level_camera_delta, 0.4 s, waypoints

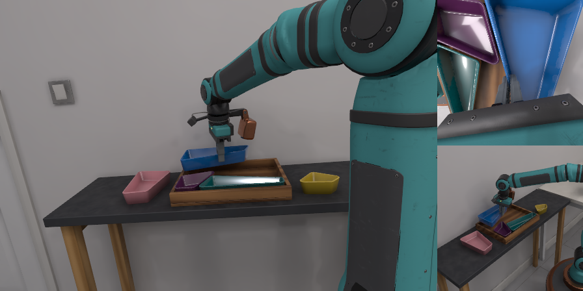R -16 257 841, -3 99 13, -23 -13 97, 4. Camera 348, -2 25 97, 100 9 0

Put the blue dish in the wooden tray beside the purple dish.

R500536500501501501496
